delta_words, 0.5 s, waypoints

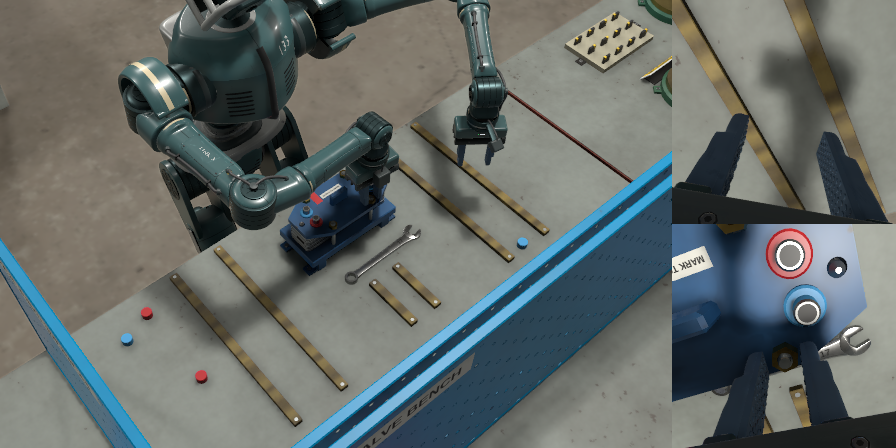R 73 1412 1156, 0 100 0, 82 0 57, 25. L 312 1402 1254, 0 100 0, -100 0 -3, 52. Base. Camera 2364, 0 80 61, 100 0 0

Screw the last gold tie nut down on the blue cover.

R down 3 ccw 46 L right 0
